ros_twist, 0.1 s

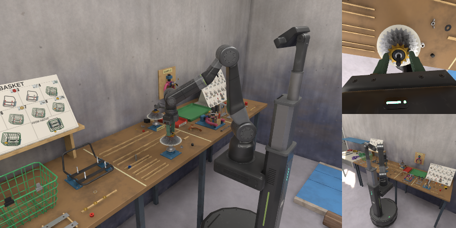R 400 240 151, 0 0 -100, 27 -96 0, 49. Base. Camera -481 1251 812, 61 -70 -38, -76 -65 -1

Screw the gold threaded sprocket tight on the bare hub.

twist: {linear: {x: -0.001, y: -0.003, z: -0.015}, angular: {x: 0.01, y: -0.03, z: 0.12}}
gripper: {position: 0.029}
cmd_vel: {linear: {x: 0.000, y: 0.000}, angular: {z: 0.00}}
